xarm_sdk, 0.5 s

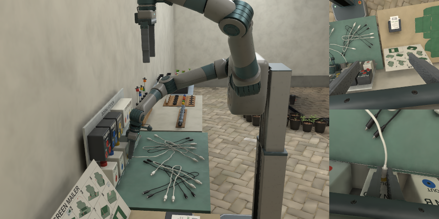R 689 40 59, 21 -1 -98, 1 100 -1, 13. L 474 510 714, 0 0 -100, 0 100 0, 128. Base. Camera 288 1672 887, 11 -94 -31, -99 -11 -3
right.set_servo_cartesian([689.3, 39.9, 59.3, -179.5, 12.2, 179.4])
right.set_gripper_position(88)
left.set_servo_cartesian([474.4, 510.1, 714.5, -179.9, 0.1, -180.0])
left.set_gripper_position(850)
base.move(0.0, 0.0, 0.0)

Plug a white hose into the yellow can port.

right.set_servo_cartesian([692.8, 39.7, 58.9, -179.7, 12.3, 179.4])
right.set_gripper_position(2)
left.set_servo_cartesian([479.8, 511.0, 712.3, -179.8, -0.1, -180.0])
base.move(0.2, 0.1, 0.0)
